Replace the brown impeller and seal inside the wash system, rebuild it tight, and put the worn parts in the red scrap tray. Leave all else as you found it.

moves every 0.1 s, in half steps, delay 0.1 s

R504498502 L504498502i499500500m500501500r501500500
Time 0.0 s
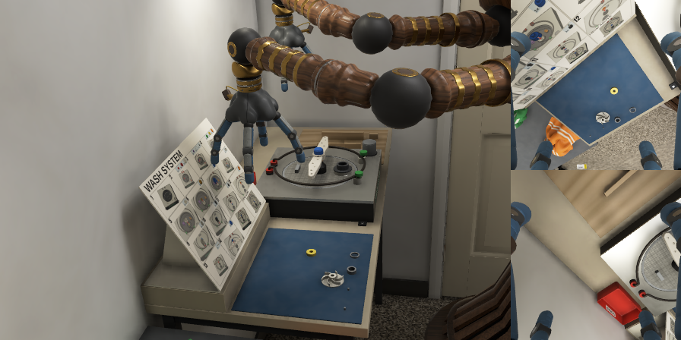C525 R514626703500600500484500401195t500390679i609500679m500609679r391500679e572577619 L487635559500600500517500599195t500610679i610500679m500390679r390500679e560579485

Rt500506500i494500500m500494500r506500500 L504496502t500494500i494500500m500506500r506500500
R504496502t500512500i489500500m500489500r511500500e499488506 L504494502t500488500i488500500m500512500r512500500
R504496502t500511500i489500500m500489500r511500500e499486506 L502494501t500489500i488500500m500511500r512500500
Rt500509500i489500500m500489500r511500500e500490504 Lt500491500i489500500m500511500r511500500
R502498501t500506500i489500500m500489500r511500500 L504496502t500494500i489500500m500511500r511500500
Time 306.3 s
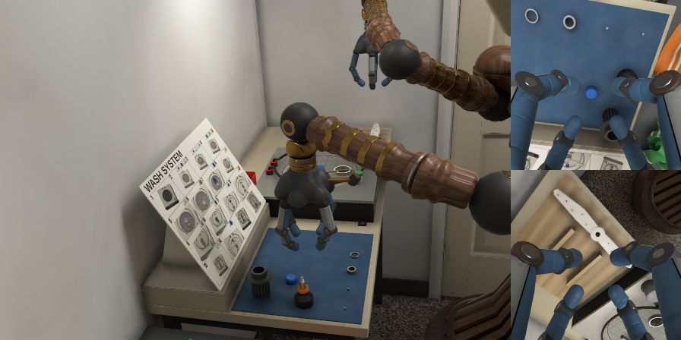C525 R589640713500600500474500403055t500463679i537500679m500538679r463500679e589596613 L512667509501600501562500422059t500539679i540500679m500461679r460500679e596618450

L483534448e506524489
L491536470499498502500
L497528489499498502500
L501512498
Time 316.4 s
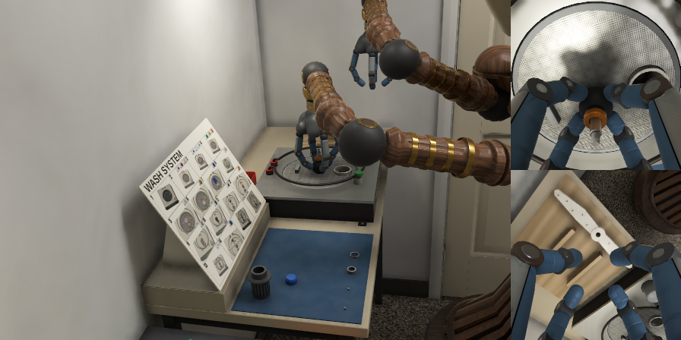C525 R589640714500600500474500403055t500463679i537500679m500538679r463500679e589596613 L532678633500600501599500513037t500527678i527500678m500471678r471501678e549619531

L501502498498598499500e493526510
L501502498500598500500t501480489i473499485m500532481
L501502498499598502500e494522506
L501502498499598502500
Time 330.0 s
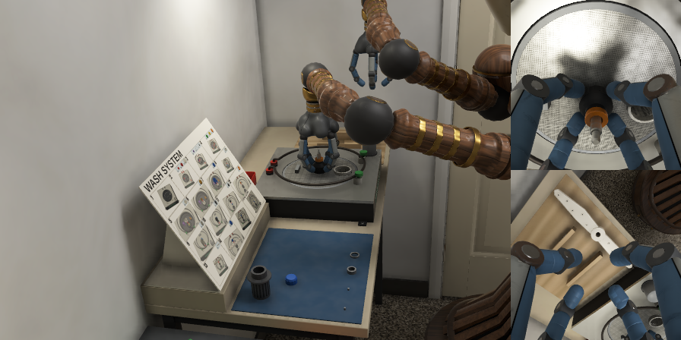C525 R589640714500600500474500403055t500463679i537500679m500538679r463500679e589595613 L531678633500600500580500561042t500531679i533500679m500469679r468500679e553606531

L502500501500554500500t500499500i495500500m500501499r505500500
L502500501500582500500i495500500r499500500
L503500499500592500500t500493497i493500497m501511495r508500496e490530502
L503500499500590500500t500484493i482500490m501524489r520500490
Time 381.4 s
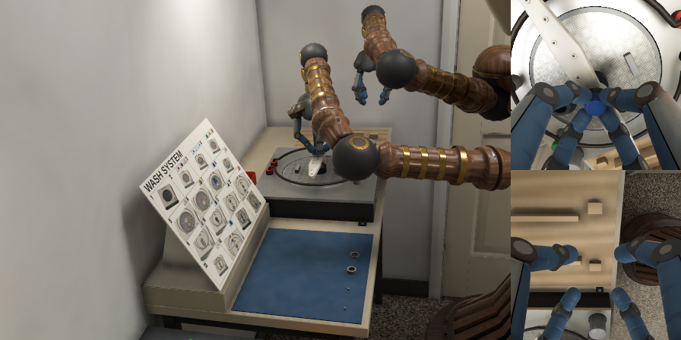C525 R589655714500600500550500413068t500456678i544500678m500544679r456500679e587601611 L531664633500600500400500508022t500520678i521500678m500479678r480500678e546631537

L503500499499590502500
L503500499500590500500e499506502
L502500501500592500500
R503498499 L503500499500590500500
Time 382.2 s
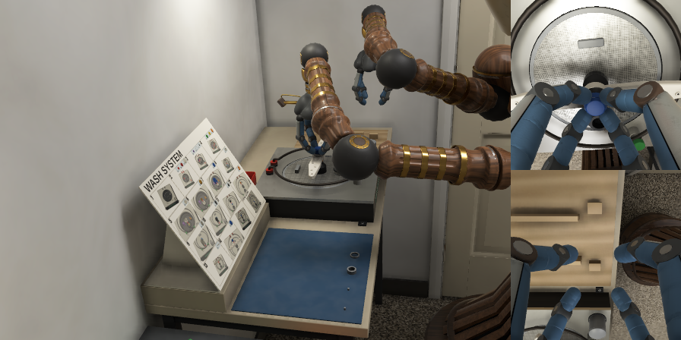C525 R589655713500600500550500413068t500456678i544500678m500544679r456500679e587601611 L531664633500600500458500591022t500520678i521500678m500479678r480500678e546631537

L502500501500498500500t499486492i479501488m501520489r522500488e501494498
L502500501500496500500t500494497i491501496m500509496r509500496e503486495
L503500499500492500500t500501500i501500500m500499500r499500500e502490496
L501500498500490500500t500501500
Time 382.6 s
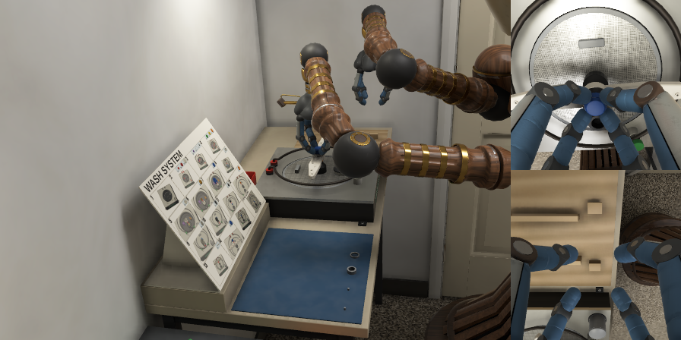C525 R589655713500600500550500413068t500456678i544500678m500544679r456500679e587601611 L531664633500600500456500590023t500521678i522500678m500478678r479500678e546629537

L500500500500484500500t500501500i501500500m500499500r499500500
L502500501500472500500t500502500i502500500m500498500r498500500
L503500499500446500500t500505500i504500500m500496500r496500500e501494498
L503500499500420500500t500507500i507500500m500492500r492501500
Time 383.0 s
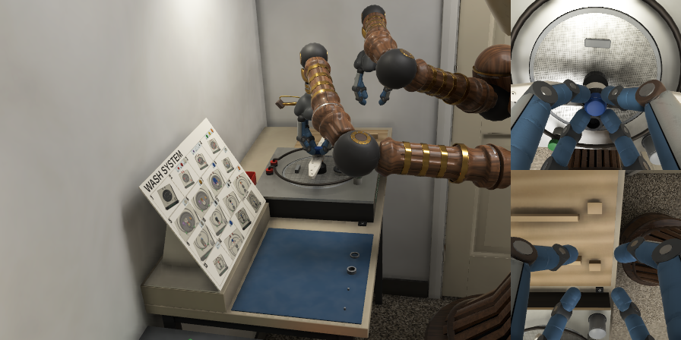C525 R589655713500600500550500413068t500456678i544500678m500544679r456500679e587601611 L531664633500600500445500583027t500523679i523500679m500476678r477500679e547628537

L503498499500408500500e503486499
L502498501502406501500m500496500r496500500
L503496499501406503500e504482497
L503498499500408500500
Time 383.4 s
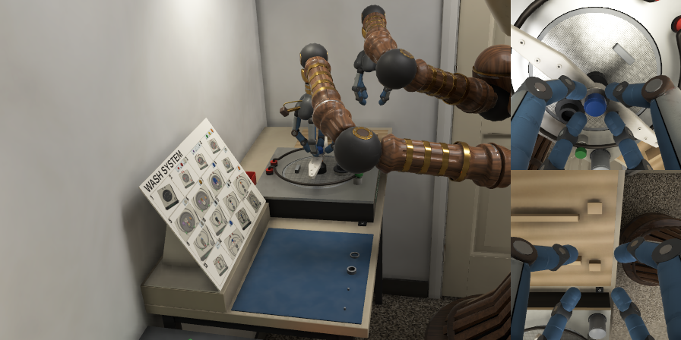C525 R589655713500600500550500413068t500456678i544500678m500544679r456500679e587601611 L531664633500600500403500523041t500530679i530500679m500469678r470500679e547625535

L502498501500408500500e505484496
L502498501500406500500
L503498499500406500500e505484496
L503498499500406500500
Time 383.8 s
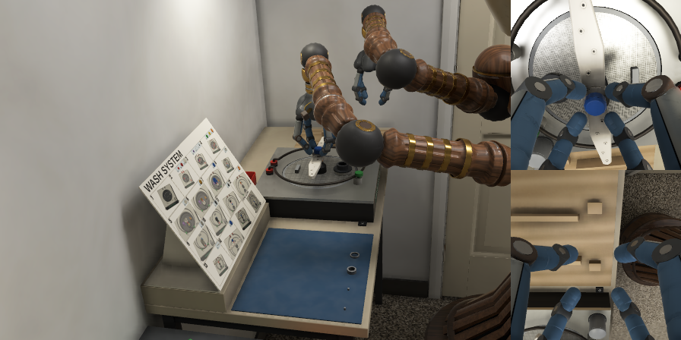C525 R589655713500600500550500413068t500456678i544500678m500544679r456500679e587601611 L531664633499600500408499462041t500530679i530500679m500469678r470500679e548621534

L501498498500406500500e506480497
L503498499503408499500
L503498499502408501500e506480497
L503498499500406500500
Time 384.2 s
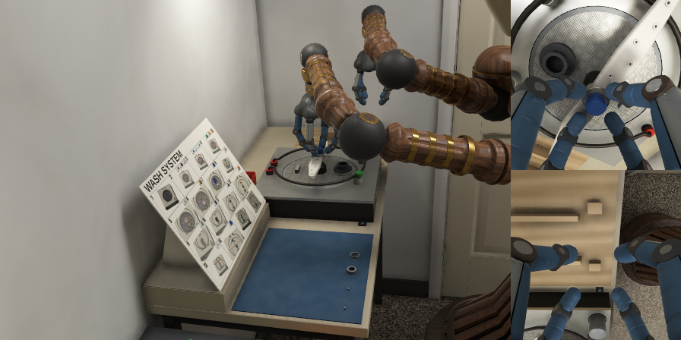C525 R589655713500600500550500413068t500456678i544500678m500544679r456500679e587601611 L531664633500600500464500407041t500530679i530500679m500469678r470500679e550616533

L502498501501404498500e507476499
L502498501500402500500
L503496499500402500500e509474500
L503498499502402501500
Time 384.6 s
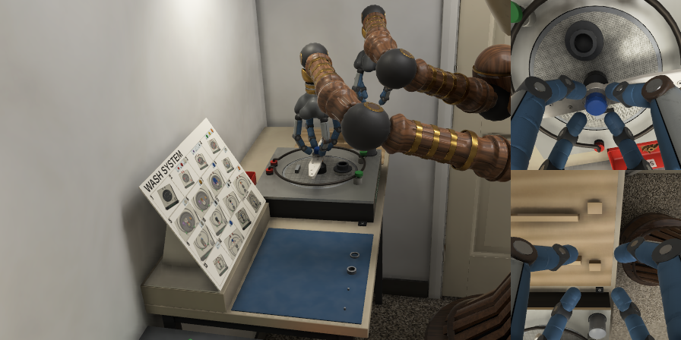C525 R589655713500600500550500413068t500456678i544500678m500544679r456500679e587601611 L531664633500600499537500407041t500530679i530500679m500469678r470500679e552610533

L503498499502402501500e512472499
L501498498500402500500
L502496501501402498500e512474502
L502498501503404499500
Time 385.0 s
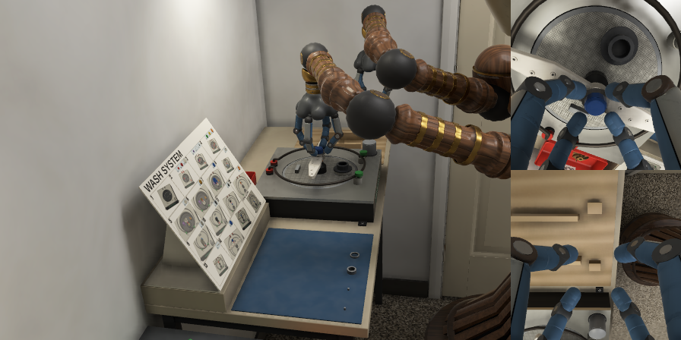C525 R589655713500600500550500413068t500456678i544500678m500544679r456500679e587601611 L531664633500600499591500458041t500530679i530500679m500469678r470500679e554603532

L501498498502404501500e513470500
L503498499500402500500
L503498499500402500500e517468507
L503498499502416501500
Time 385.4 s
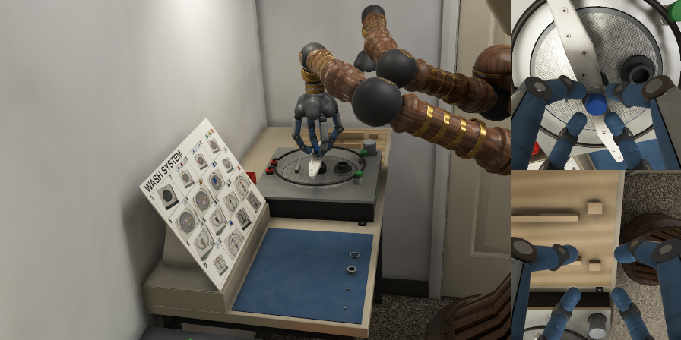C525 R589655713500600500550500413068t500456678i544500678m500544679r456500679e587601611 L531664633500600500595500531041t500530679i530500679m500469678r470500679e558596533

L503496499502452501500
hold
hold
L502500501500504500500t500499500i499500500
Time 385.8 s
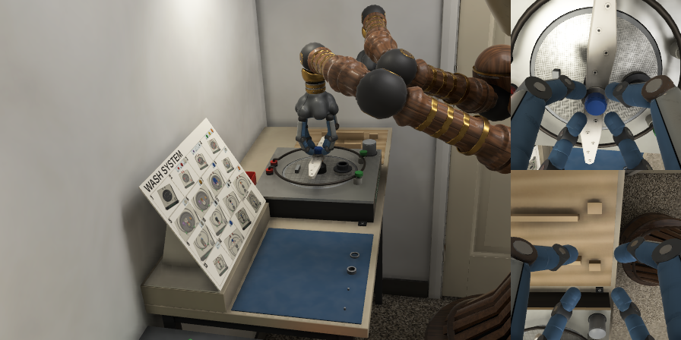C525 R589655713500600500550500413068t500456678i544500678m500544679r456500679e587601611 L531664633500600500581500558041t500530679i530500679m500469678r470500679e560592533

L503500499500506500500t500495500i495500500m500504500r504500500e487520502
L503500499500506500500e484530500
L501500498500508500500t500495500i495500500r504500500e486526501
L502498501500516500500t500495500i495500500m500504500r505500500e495508504
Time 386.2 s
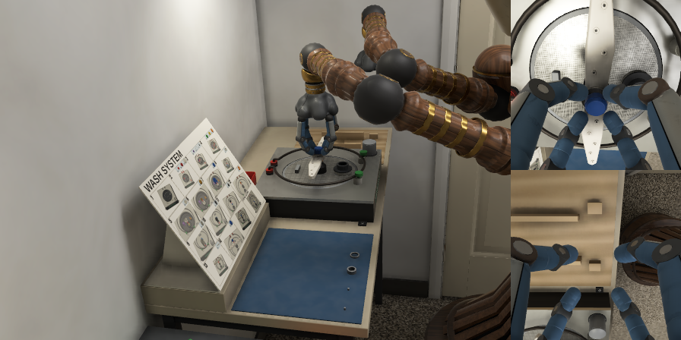C525 R589655713500600500550500413068t500456678i544500678m500544679r456500679e587601611 L531664633500600500584500555033t500525679i526500679m500472678r473500679e559595532

L503498499500528500500i495500500m500504500r505500500
L503498499499556502500t500498500i495500500m500504500r505500500e490518502
L501500498499584502500t500501500i495500500m500504500r505500500
L501500498500596500500i500500499m500504501r501500500e481538501
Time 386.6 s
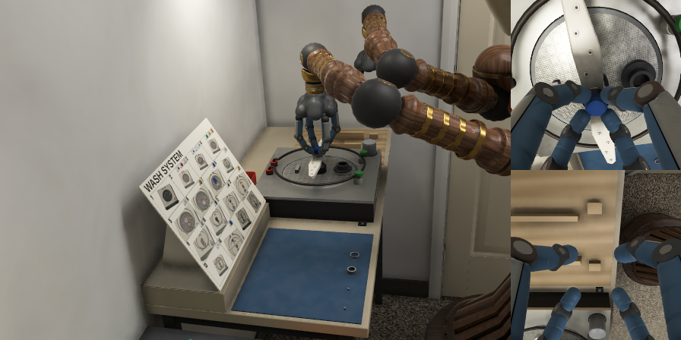C525 R589655714500600500550500413068t500456678i544500678m500544679r456500679e587601611 L531664633500600500594500533027t500522679i522500679m500476679r477500679e558597532

L501500498500598500500t500499500i498500499m499500500r502500499
L502500501500598500500t500493497i489500495m500508496r510499495e484536505
L502500501498598499500t500486493i479500489m500517490r520499489
L503500499497598501500t500481489i472500483m501525484r527499483e486532509
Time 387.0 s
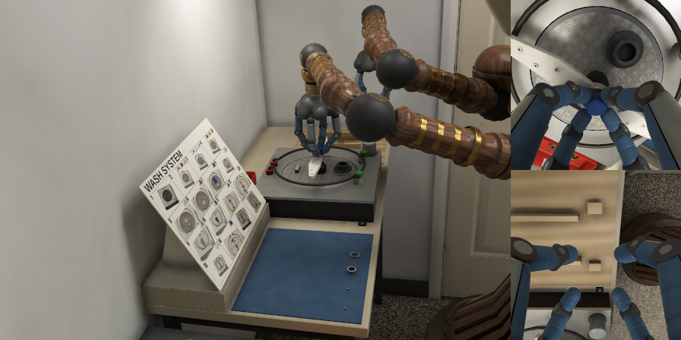C525 R589655713500600500550500413068t500456678i544500678m500544679r456500679e587601611 L531664633500600500588500452024t500522679i521500679m500478678r478501679e554605532

L503498499499598502500m500523485
L503498499500598500500m500523486r526499484e488530505
L502498501500598500500r525499485
L502496501499596502500i473501484e491526509
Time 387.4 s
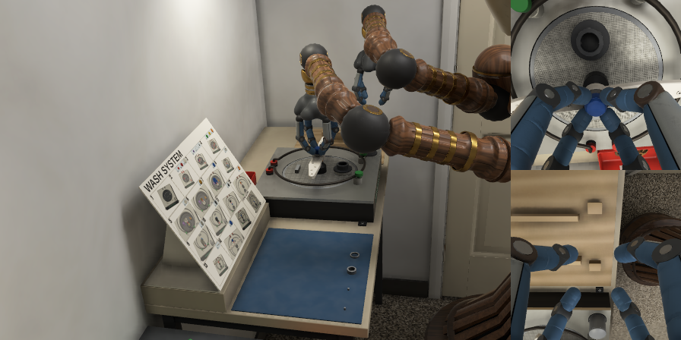C525 R589655714500600500550500413068t500456678i544500678m500544679r456500679e587601611 L531665633500600500539500408022t500521678i520499679m500479678r479501678e551612532

L502496501499594502500
L502498501499594502500e493524510
L502498501500594500500
L503496499500594500500e494522508
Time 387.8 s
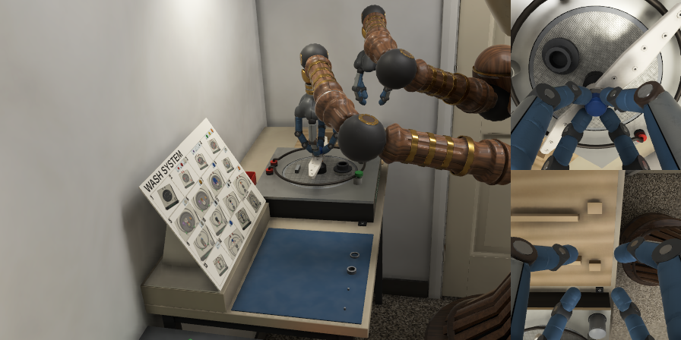C525 R589655713500600500550500413068t500456678i544500678m500544679r456500679e587601611 L531665633500600500459500409022t500521678i520500679m500479678r479500678e549617533

L502496501500594500500
L502498501499592502500e494520506
L503496499499592502500
L503496499500594500500e495518509
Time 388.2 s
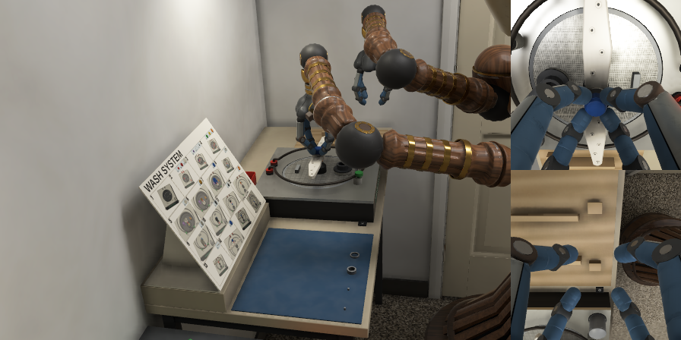C525 R589655713500600500550500413068t500456678i544500678m500544679r456500679e587601611 L531665633500600500409500458022t500521678i520500679m500479678r479500678e548622534

L502498501500594500500
L502498501502594501500e496516507
L503496499500594500500
L503496499499592502500e496516507
